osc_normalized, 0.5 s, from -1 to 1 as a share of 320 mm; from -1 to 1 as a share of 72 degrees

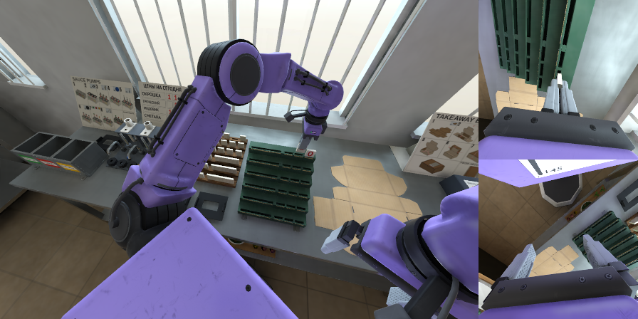R 258 -75 381, 0 0 -100, 0 100 0, 94. L 602 171 237, 0 0 -100, 86 51 0, 7. Base. Head 43 51. Camera 106 52 695, 46 43 -78, 68 -73 0

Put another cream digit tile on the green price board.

[0.000, 0.000, 0.000, 0.000, 0.000, 0.000, -1.00, -0.001, 0.003, -0.006, 0.000, 0.000, 0.000, 1.00, 0.000, 0.000, 0.000, 0.000, 0.000]
